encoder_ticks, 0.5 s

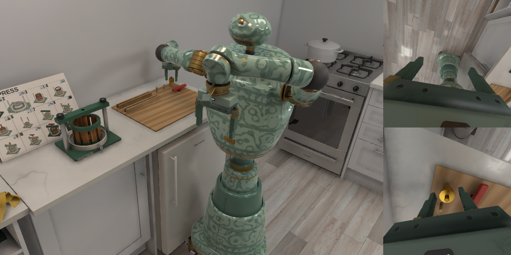R joints 128 100 68 54 61 93 -26, -263 -700 62, 0 -1 -100, -43 90 -1, 54. L joints 130 23 -107 73 163 -121 89, 504 145 379, 0 0 -100, 0 -100 0, 110. Torso joints 395. Base. Camera 1223 599 894, -68 -52 -52, -61 79 2
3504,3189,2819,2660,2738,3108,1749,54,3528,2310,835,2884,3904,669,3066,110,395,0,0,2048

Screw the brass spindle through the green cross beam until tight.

3499,3184,2818,2666,2737,3116,1743,23,3528,2310,835,2883,3904,669,3066,110,395,0,0,2048
